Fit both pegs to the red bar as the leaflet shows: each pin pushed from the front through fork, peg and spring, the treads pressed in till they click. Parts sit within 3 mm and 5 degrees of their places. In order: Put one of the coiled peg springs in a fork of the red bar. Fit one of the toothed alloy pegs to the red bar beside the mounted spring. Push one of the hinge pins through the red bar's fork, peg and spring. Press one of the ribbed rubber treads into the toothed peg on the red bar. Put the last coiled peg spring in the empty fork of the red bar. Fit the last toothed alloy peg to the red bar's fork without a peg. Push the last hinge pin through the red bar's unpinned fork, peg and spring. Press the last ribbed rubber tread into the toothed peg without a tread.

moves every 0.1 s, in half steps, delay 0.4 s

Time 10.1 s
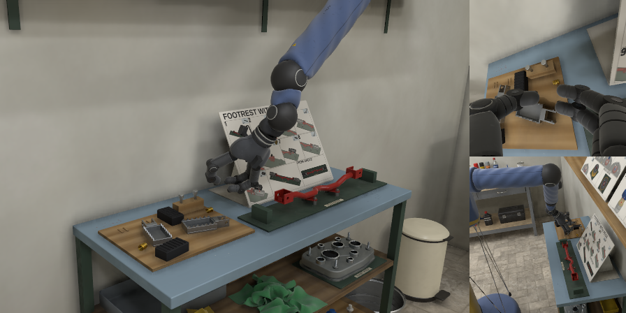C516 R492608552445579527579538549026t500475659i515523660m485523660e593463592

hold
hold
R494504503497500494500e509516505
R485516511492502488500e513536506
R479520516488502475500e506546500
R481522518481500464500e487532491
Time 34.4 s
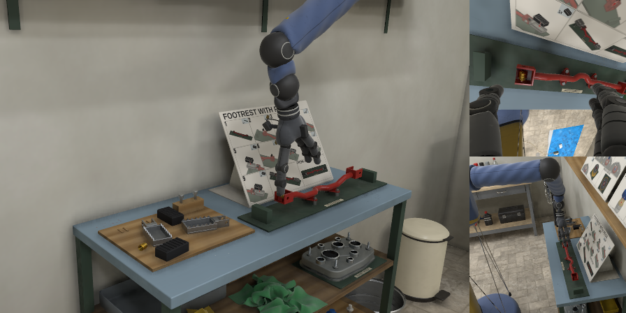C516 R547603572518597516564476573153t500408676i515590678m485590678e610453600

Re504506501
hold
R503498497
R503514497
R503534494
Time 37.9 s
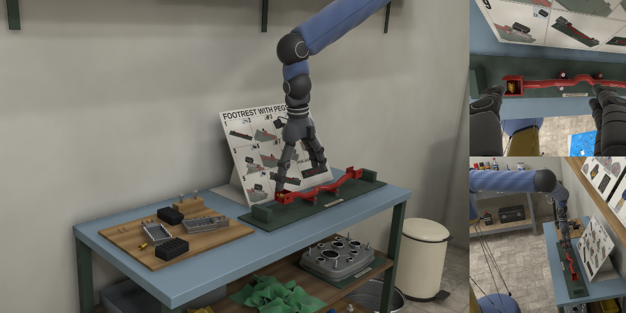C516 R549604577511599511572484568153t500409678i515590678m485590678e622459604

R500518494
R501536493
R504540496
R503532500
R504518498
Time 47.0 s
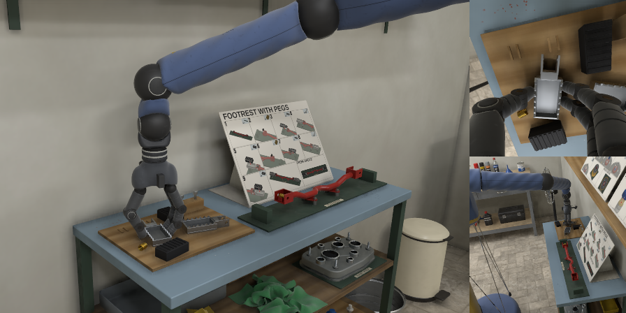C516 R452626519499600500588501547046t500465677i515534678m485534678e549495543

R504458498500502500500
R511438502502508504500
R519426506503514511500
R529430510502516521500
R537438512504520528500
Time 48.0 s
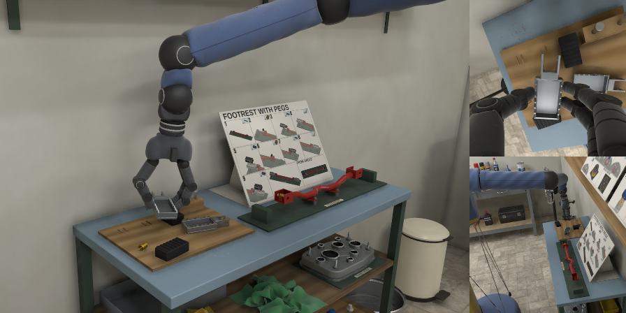C516 R459606522481598505593517533044t500467676i515533678m485533678e567483570

R587480536490540529500
R589486538485542516500
R589494538482542508500e585512540
R588502540479542500500e572506531
R582506537475538486500e549498520
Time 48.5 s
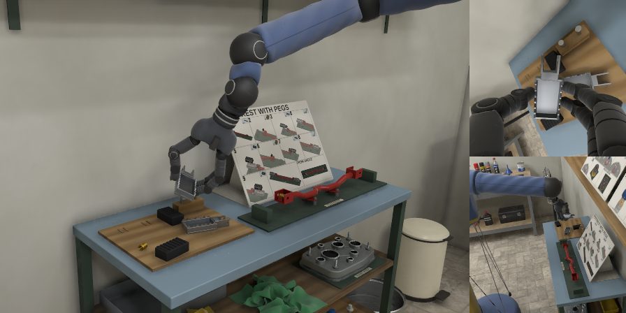C516 R477596530449584516586551505044t500467676i515533678m485533678e597485591

R575510536473536473500e526490513
R568512538473534464500e509486505
R564518534474532460500e494474503
R564522534476530459500e489476501
R561524531477526463500
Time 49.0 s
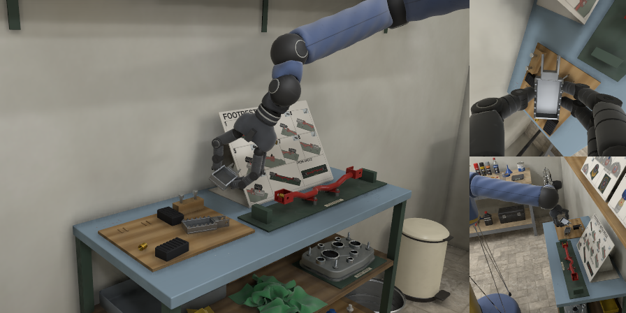C516 R501596542456588518580547462044t500467676i515533678m485533678e614486599

R556528527482522470500
R546530521488518478500
R529528513494512486500
R516520506497506494500
R506508500
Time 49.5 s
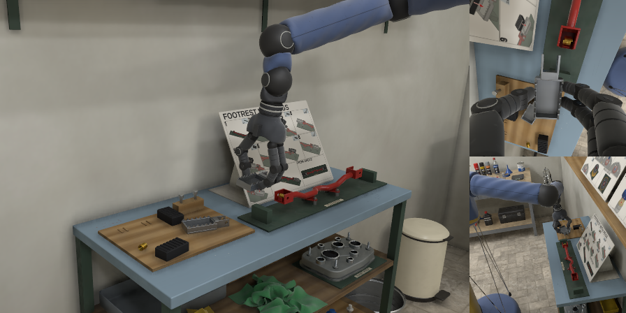C516 R519603552491600503574509433044t500467676i515533678m485533678e615483600

hold
R500496497501500499500
hold
hold
R503498497
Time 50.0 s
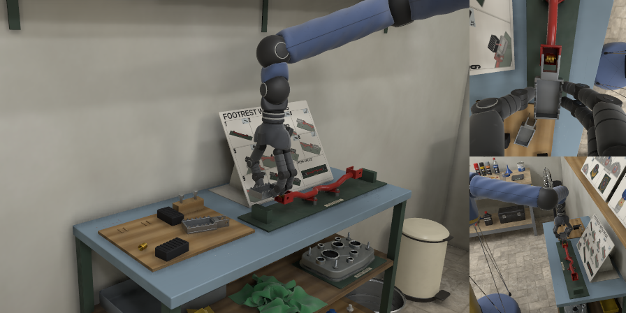C516 R525609554499600499569500427044t500467676i515533678m485533678e616486600

R504502498
R504506498501500499500
R503506497
R501504496
R500502497
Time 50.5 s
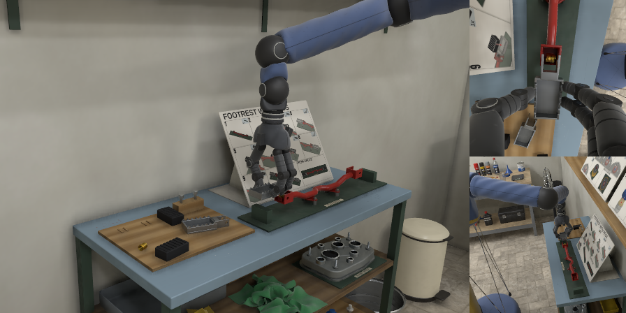C516 R525609554500600499569500427044t500467676i515533678m485533678e616486600

R503502497
R503502497
R503500497
R501502496
R501504496
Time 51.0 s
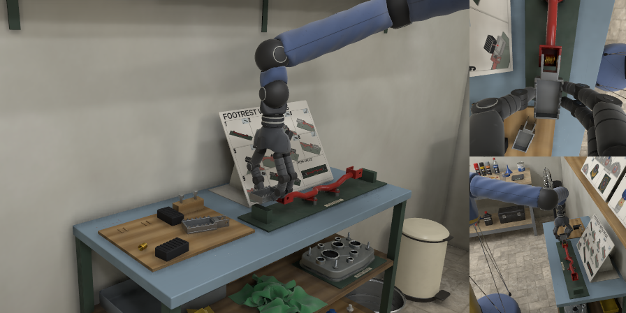C516 R525611555500600499569499427044t500467676i515533678m485533678e615487599

R501504496
R503506497
R501506499
R500506497
R500506497
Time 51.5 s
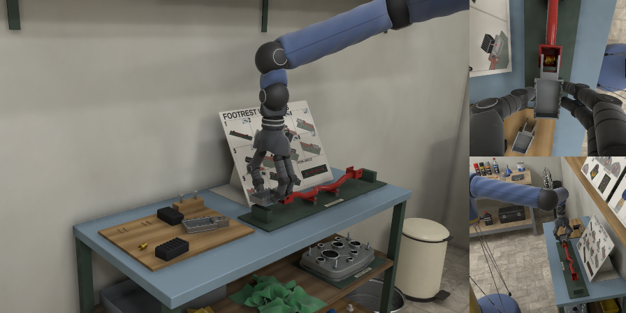C516 R525613555500600500569499428044t500467676i515533678m485533678e615488599

R500506497
R500506497
R500506497
hold
hold
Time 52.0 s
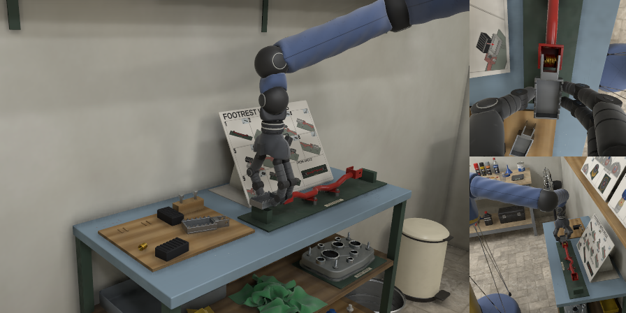C516 R525616555500600499569499427044t500467676i515533678m485533678e614489599

hold
hold
hold
hold
Rt500509498i500492498m500492498
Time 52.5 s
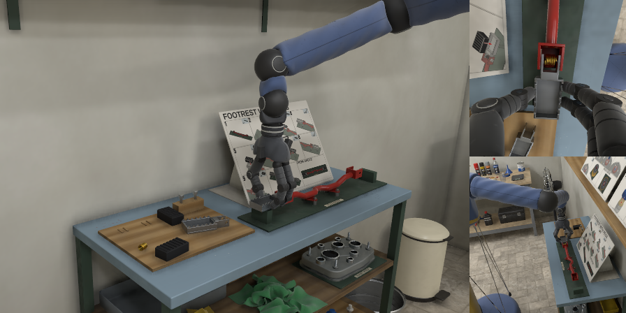C516 R525617555500600500569500427045t500467676i515534678m485534678e614490599

Rt500503500i500498500m500498500
Rt500499500i500501500m500501500
Rt500498500i500502500m500502500
R503500497t500497500i500503500m500503500
Rt500497500i500503500m500503500
Rt500497500
R500496497m500502500
Rt500498500i500501500
Rt500498500i500501500
R500492497m500501500
R499476499i500501500
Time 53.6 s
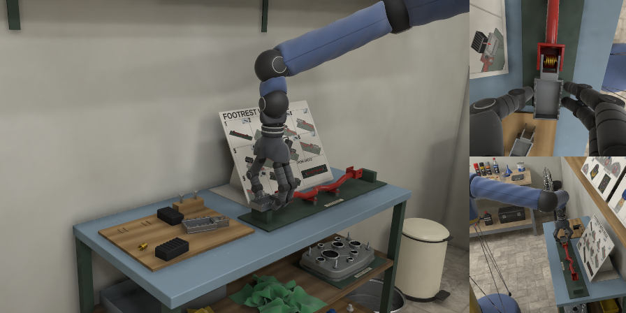C516 R525618555500600499569499427054t500461676i515538678m485538678e614490599

R496460499501504501500
R493454499503520506500e507480507
R489454501505538510500
R482458502506550517500
R478464504508556524500
R476472502507556528500
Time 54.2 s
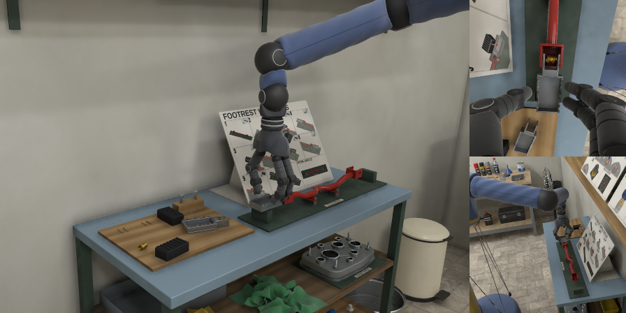C516 R524611555498600501564502423057t500460676i515539678m485539678e615487600

R475474504504556531500
R476480502501556531500e531512507
R473482503497556533500e530514506
R475484504493556531500
R475488504490556532500
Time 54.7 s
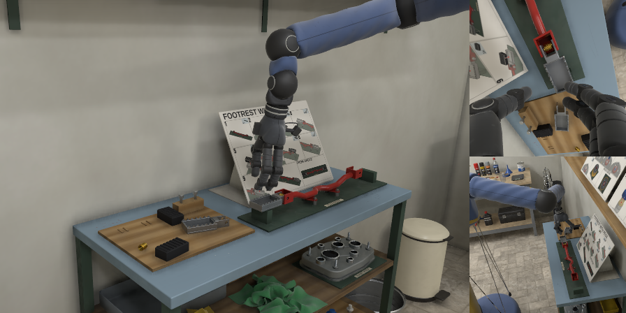C516 R517602557479597512514515402057t500460676i515539678m485539678e623488602

R472490504487556529500
R471492506483556528500
R468494506480556525500e511524497
R471498506477556522500e504520496
R469496504474556522500
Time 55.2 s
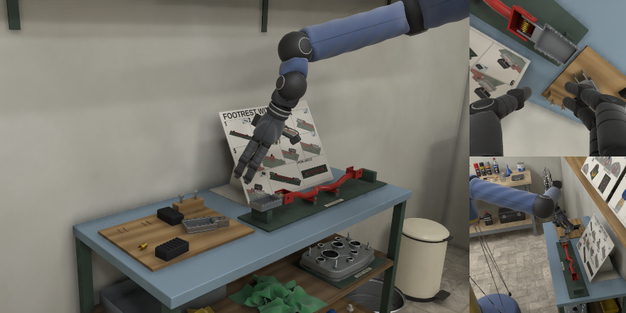C516 R509598559461590521458503409057t500460676i515539678m485539678e628493602

R469500504473554521500
R466498507472554518500
R466498507471556517500
R465500509472556518500e491526489
R465502506472554518500e491524489
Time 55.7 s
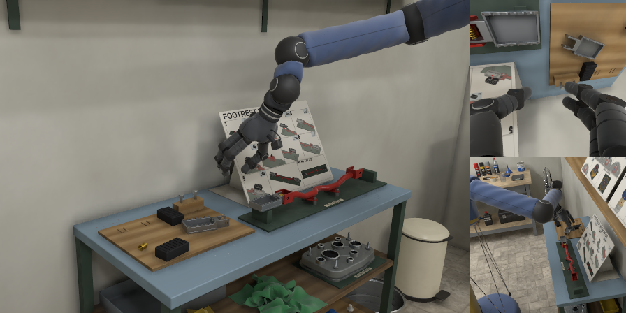C516 R500598561455586524420473447057t500460676i515539678m485539678e628500601

R461502507472552518500
R461504507472550518500
R465508506475544515500
R471510506481536512500
R483514504489524509500
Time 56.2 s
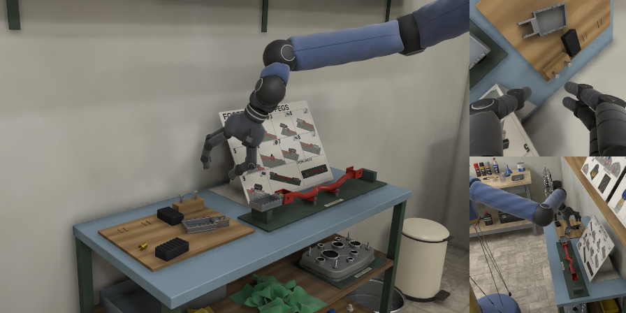C516 R489599564454585524413451504057t500460676i515539678m485539678e625507597

R493512499495516506500
R501508496497508503500
hold
hold
hold
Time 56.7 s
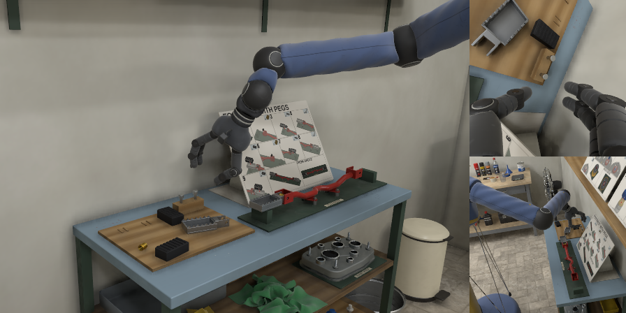C516 R483603566453585524424447538057t500460676i515539678m485539678e623514593

R489502498495500493500t500504500i500495500m500495500e474494495
R479508500491500483500t500511500i500488500m500488500
R474512498486498471500t500511500
R473514497481498461500t500511500i500488500m500488500
R474514498478500456500t500502500i500498500m500498500e373474446
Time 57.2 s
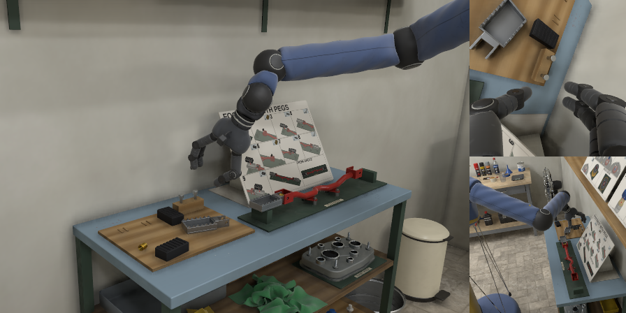C516 R482604566454586523424449539055t500461676i515538678m485538678e621514593

R479516497478500453500t500500501i500499500m500499500e359452438
R484522496481500461500t500504500i500496500m500496500e373448441
R490528499487500472500t500504500e400460446
R497526500495500485500t500502500i500499500m500499500e436482460
R499522499t500511496i500492497m500492497e468496476
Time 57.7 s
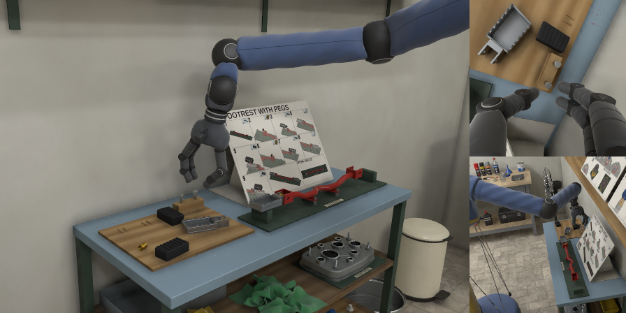C516 R476610566486599506412485544032t500472676i515526678m485526678e592508581

R504514498t500501500i500499500m500499500e485500489
R503502497500500500500t500504499i500496499m500496499
R500496497t500497502i500502502m500502502
Rt500503500i500498500m500498500
Rt500498501i500502501m500502501
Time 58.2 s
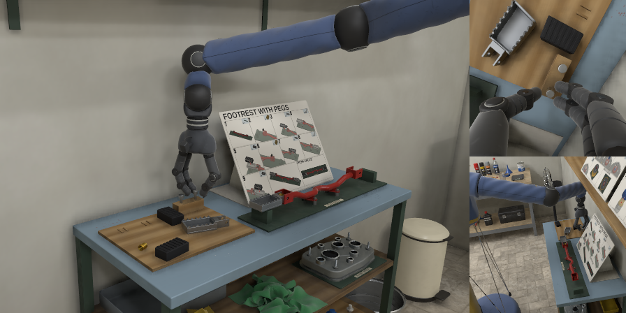C516 R475617566500600500411500545016t500481675i515519677m485519676e579502574

hold
R503498497t500503501i500496501m500496501
R503498497500502500500e494498495
R504498496i500495500m500495500e493494496
R503496497t500501499i500498499m500498499e493494496
Rt500504499i500496499m500496499
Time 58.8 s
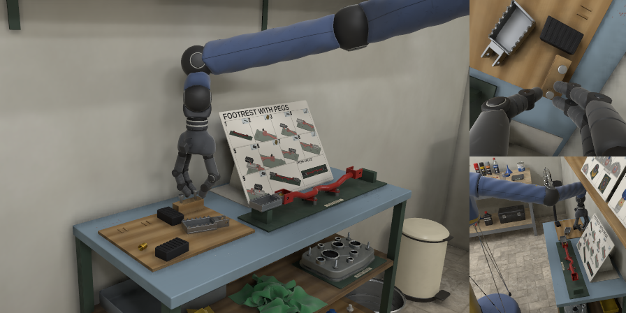C516 R474617566500600500411500545019t500479676i515520678m485520678e578502574

Rt500501500i500499500m500499500
Rt500503499i500497499m500497499
Rt500506498i500495498m500495498
Rt500499500i500499500m500499500
Rt500501500i500499500m500499500
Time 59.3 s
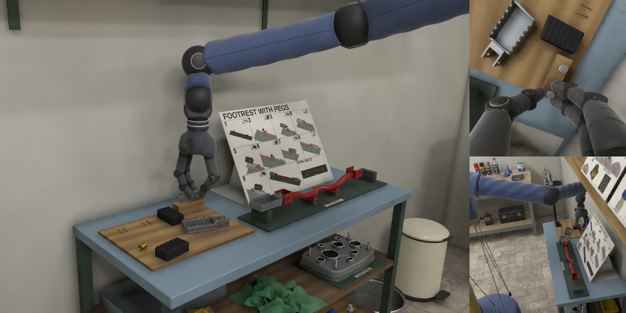C516 R475617566500600500411500546007t500485676i515514678m485514678e578501574

Rt500504498i500496499m500497499
Rt500507497i500495498m500495498
Ri500495498
R501490496t500502499i500498499m500498499
R503472497t500501500i500499500m500499500
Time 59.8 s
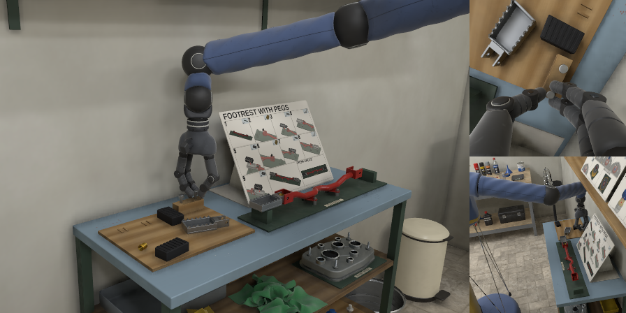C516 R475618566500600500411500546004t500486676i515512678m485512677e578501574

R506448497497500503500m500500501e508464518
R515430495492500509500t500501500i500499500e534454542
R527428495485500516500e571472559
R541446491478500524500t500502500i500498499m500499499
R548460489474500528500i500497499m500498499
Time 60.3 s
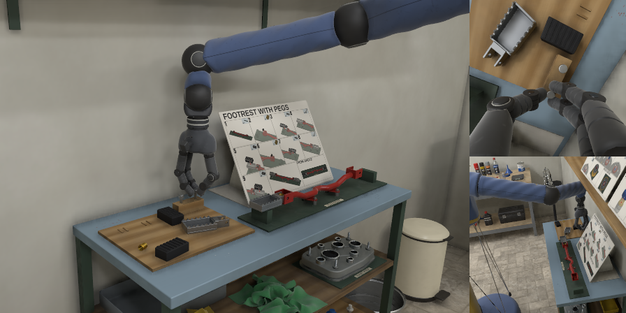C516 R475614566499600499411500545002t500487675i515512677m485511677e580497577

R555470488470502530500e643540557
R557474485469504531500e654548548
R562480486468506535500e663546541
R560486485466510537500e666542529
R562490483468514535500e662538518
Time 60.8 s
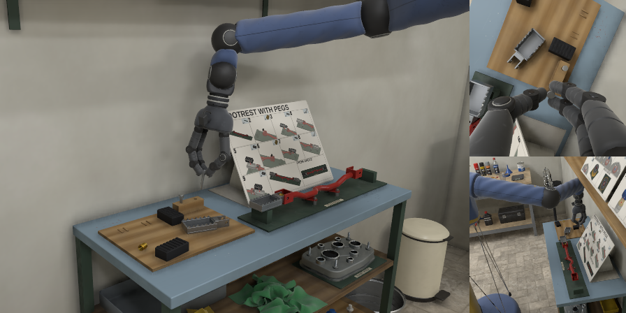C516 R484599563480597483412490546002t500487676i515512678m485511677e610497595

R560492485469516537500e656536507
R556494486472518534500e643532498
R553498486473520532500e629526493
R550500484473522532500
R549502485476524529500
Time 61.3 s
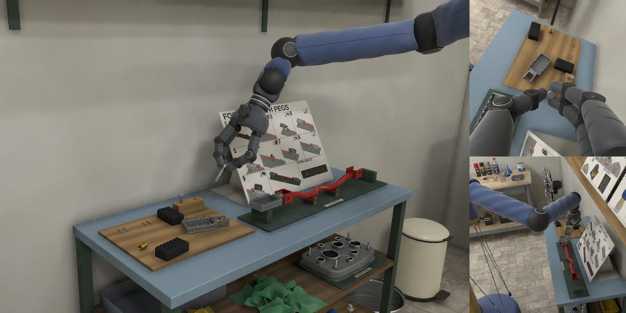C516 R499595559450578462422479559002t500487676i515512678m485511677e653506603

R549502485479526529500
R550504484479528529500
R550506484480530528500
R549508482481532526500
R547510484483534525500
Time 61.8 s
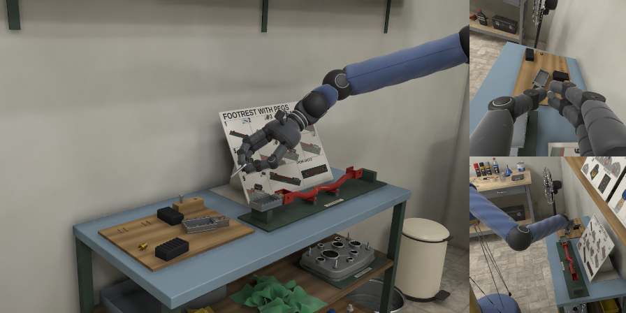C516 R513595555424551460442476578002t500487676i515512678m485511677e683512600

R549514482484538526500e547548464
R551518479486542525500
R554522476486546525500
R554526476487550523500
R556534475488554522500
